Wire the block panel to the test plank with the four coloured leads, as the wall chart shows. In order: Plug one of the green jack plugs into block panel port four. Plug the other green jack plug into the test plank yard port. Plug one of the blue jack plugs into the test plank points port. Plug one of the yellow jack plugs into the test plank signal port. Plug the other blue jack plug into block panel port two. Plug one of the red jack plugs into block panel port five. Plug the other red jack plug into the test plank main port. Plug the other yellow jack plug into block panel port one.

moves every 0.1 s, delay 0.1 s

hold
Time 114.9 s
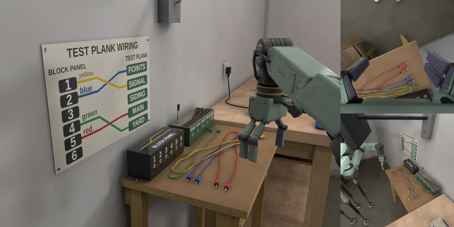C517 R558577435500600500423500437120e568537347

Re497505501
Re492513503
hold
hold
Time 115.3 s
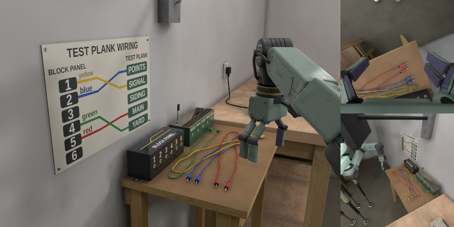C517 R559577435500600500423500437120e567539347

hold
hold
B501498502
B502494505
B504489509
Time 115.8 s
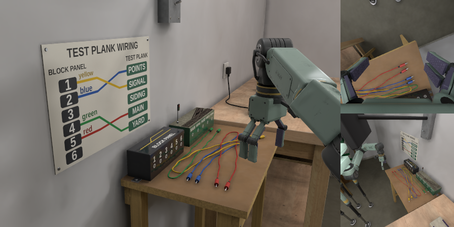C517 R558577435500600500423500436120e566540348

B506483513
B509478517
B511473521
B512469524
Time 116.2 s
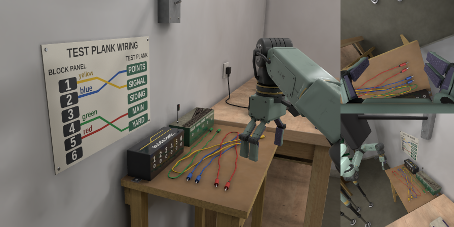C517 R559577437500600500425500433120e570540350

B514465528
B515463530
B516460533
B517458534
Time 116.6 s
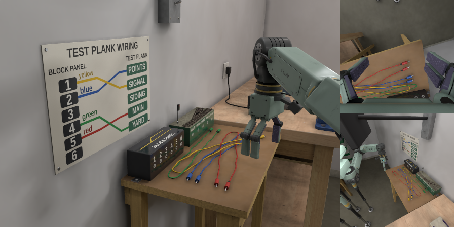C517 R559577441500600500431500427120e577540355

B518457534
B519455536
B518456536
B517457535
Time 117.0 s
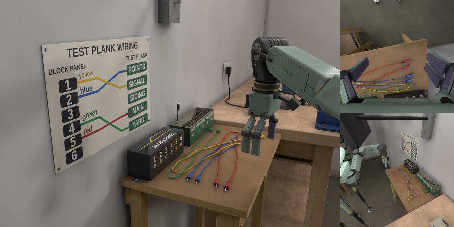C517 R560577447500600500439500421120e586540363

B517458534
B517458533
B516460532
B514464529
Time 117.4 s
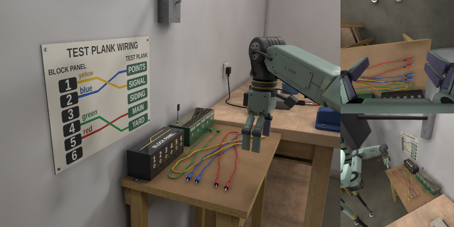C517 R559577452500600500447500415120e593540371

B513468526
B511472522
B510475520
B507481516
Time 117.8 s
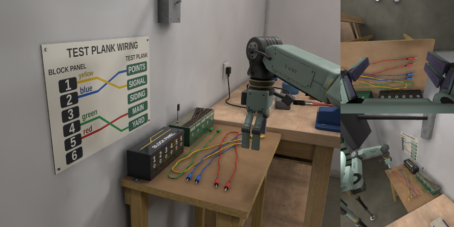C517 R559577455500600500453500412120e599540378

B505486512
B503491507
hold
hold
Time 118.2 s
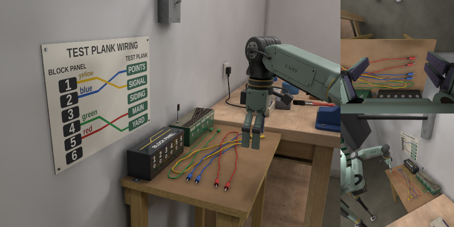C517 R559577457500600500456500410120e602540381

hold
hold
hold
hold
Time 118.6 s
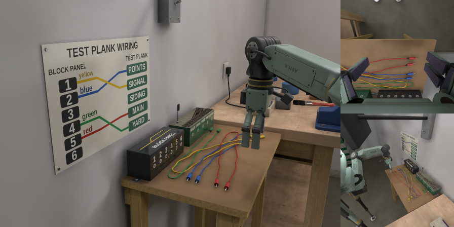C517 R559577457500600500456500410120e602540381

hold
R501501502501499499500
R503501504502497499500
R504502506503496498500
R505502507504495498500
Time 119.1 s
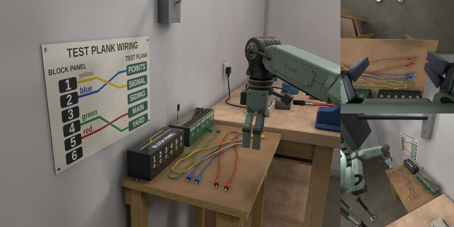C517 R559577458501600502458502409120e601540381

R507502510506493497500
R508502512507491496500
R510502513507490494500e502502498
R511502515508489493500e502502498
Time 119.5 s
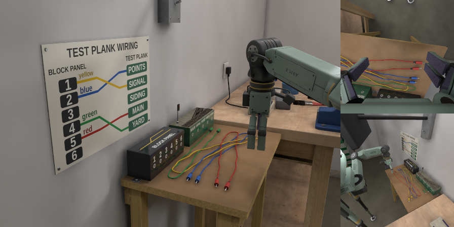C517 R562578462505599510469511406120e602542380

R512501517509487492500
R514501519510486491500
R515499521510484490500
R517497523510483488500
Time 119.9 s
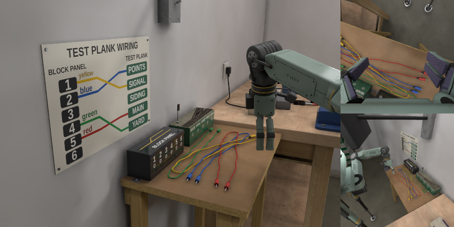C517 R568579469513596524489526404120e602544379

R517495523510481485500
R518493524511480483500
R518490525511479481500
R519487525511478479500
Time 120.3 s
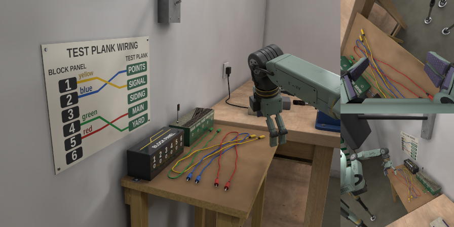C517 R575576479523587543522538410120e603546377

R518484526510477475500
R517480525510477473500e503511495
R516477524509477470500e503513494
R515474523509477467500e504513494
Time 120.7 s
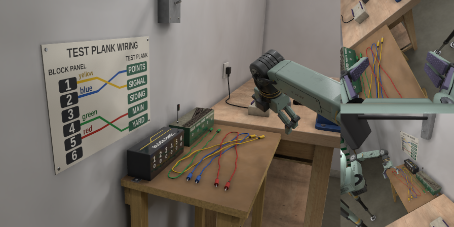C517 R582569490534569564563534430120e605549375

R513471522508477464500e504513494
R510467521507477461500e504514494
R506465518507478458500e505515494
R502464515506480455500e505514494
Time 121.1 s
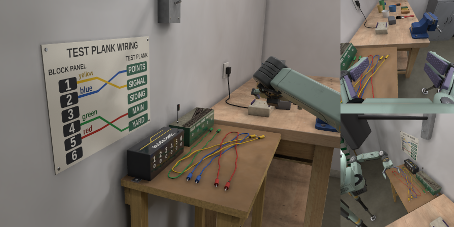C517 R587557499539542582591498458120e607553373

R498464512506481452500e506515494
R494463509505483449500e506517493
R490465506505486448500e506517493
R485465503506487444500e506517495
